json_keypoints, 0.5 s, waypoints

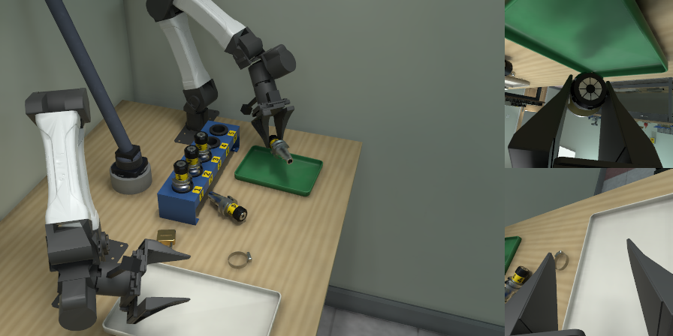R 292 -356 124, 81 46 -35, 31 -86 -40, 75. L 315 184 71, 44 -53 -73, 78 63 2, 33. Camera 577 -950 851, -22 77 -60, 96 28 2
{"right": {"points": [193.9, -410.8, 166.7, 276.7, -314.7, 143.2, 306.6, -396.6, 105.4]}, "left": {"points": [261.7, 247.4, 158.2, 335.6, 201.1, 71.6, 294.2, 167.3, 70.7]}}

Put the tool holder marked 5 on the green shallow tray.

{"left": {"points": [259.2, 248.1, 136.7, 329.2, 198.6, 50.0, 295.7, 171.3, 49.3]}}
